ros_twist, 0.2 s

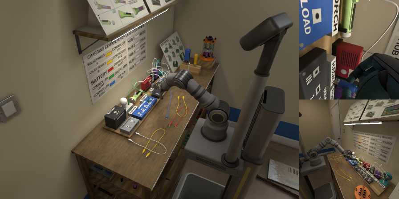R 565 -305 102, 1 -80 -59, 100 -1 2, 1, tips 13 29 91, 16 46 92, 5 38 52. Base. Camera 0 940 1002, 36 -71 -60, -89 -45 0

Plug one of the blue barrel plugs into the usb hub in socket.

twist: {linear: {x: 0.006, y: -0.002, z: -0.004}, angular: {x: 0.00, y: 0.00, z: 0.00}}
gripper: {position: 0.000}
thumb: {thumb_x: 0.000, thumb_y: -0.017, thumb_z: 0.015}
index: {index_x: -0.007, index_y: 0.015, index_z: 0.020}
middle: {middle_x: 0.000, middle_y: 0.000, middle_z: 0.000}
cmd_vel: {linear: {x: 0.000, y: 0.000}, angular: {z: 0.00}}
